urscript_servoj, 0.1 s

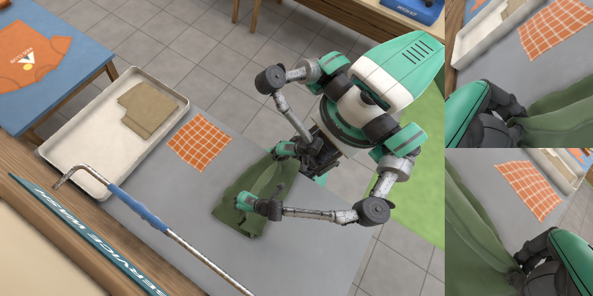R joints 112 14 -116 125 -101 97 -18, 340 -48 102, -1 2 -100, 59 -80 -3, 0, tips 21 46 121, 23 61 126, 4 57 124, -12 52 121, -28 54 109. L joints 94 27 -93 66 109 -53 -33, 614 38 146, 0 0 -100, -41 91 0, 0, tips 11 -48 120, 24 -55 124, 3 -59 126, -12 -52 122, -28 -54 110. Torso joints 261. Base. Camera 874 143 1234, -27 -31 -91, -83 55 6
servoj([1.9489, 0.2511, -2.0240, 2.1736, -1.7643, 1.6974, -0.3120]) # right
rq_move(255) # right
set_thumb([0.021, 0.046, 0.121]) # right
set_index([0.023, 0.061, 0.126]) # right
set_middle([0.004, 0.057, 0.124]) # right
set_ring([-0.012, 0.052, 0.121]) # right
set_little([-0.028, 0.054, 0.109]) # right
servoj([1.6334, 0.4658, -1.6170, 1.1569, 1.9045, -0.9288, -0.5811]) # left
rq_move(255) # left
set_thumb([0.011, -0.048, 0.120]) # left
set_index([0.024, -0.055, 0.124]) # left
set_middle([0.003, -0.059, 0.126]) # left
set_ring([-0.012, -0.052, 0.122]) # left
set_little([-0.028, -0.054, 0.110]) # left
set_torso([0.261])
set_base([0.000, 0.000, 0.0000])

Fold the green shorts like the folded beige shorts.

servoj([1.9336, 0.2916, -2.0458, 2.1662, -1.7806, 1.6700, -0.3159]) # right
set_thumb([0.020, 0.075, 0.104]) # right
set_index([0.020, 0.037, 0.116]) # right
set_middle([0.005, 0.048, 0.120]) # right
set_ring([-0.013, 0.053, 0.121]) # right
servoj([1.6010, 0.3873, -1.6158, 1.0568, 1.8938, -0.9058, -0.5846]) # left
set_thumb([0.019, -0.074, 0.104]) # left
set_index([0.020, -0.037, 0.116]) # left
set_middle([0.005, -0.046, 0.120]) # left
set_ring([-0.012, -0.051, 0.122]) # left
set_base([0.000, 0.000, 0.0002])
